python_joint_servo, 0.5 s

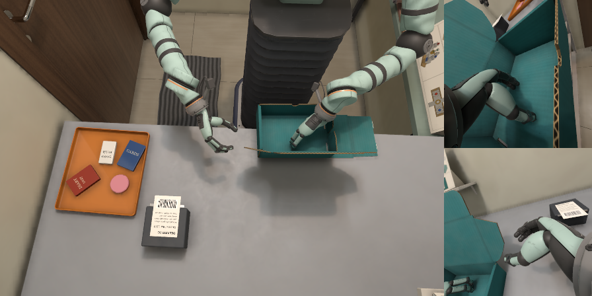R joints 14 47 -20 101 81 -40 63, 495 -206 1008, 13 87 -47, 97 -21 -12, 40, tips 12 13 105, 18 65 105, 3 66 105. L joints 28 23 -49 96 45 -68 33, 418 25 864, 0 1 -100, -73 68 0, 65, tips 13 -1 104, 17 -79 105, 3 -79 104. Torso joints 368. Base. Camera 797 -204 1779, -33 -3 -94, -6 100 -1
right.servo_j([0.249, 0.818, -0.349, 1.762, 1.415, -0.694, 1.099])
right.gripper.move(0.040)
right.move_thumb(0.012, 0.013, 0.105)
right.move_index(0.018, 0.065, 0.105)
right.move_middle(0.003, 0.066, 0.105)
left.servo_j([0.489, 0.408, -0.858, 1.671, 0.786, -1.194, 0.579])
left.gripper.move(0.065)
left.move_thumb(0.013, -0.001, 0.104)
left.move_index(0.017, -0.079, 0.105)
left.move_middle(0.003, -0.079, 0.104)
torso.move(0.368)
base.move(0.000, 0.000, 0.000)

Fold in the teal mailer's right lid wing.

right.servo_j([0.235, 0.784, -0.330, 1.778, 1.287, -0.690, 1.246])
right.move_middle(0.004, 0.065, 0.105)
left.servo_j([0.502, 0.396, -0.871, 1.627, 0.816, -1.218, 0.574])
left.gripper.move(0.049)
left.move_index(0.019, -0.073, 0.105)
left.move_middle(0.004, -0.072, 0.108)
